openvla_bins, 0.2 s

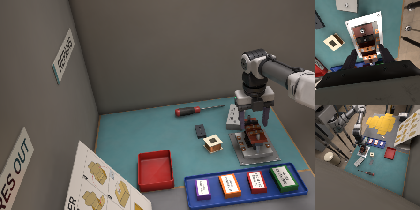R 312 60 1121, 13 83 54, 99 -14 -2, 64. Base. Camera 785, -13 -84 -53

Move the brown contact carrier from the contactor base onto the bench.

129 136 133 128 128 128 148 128 128 128
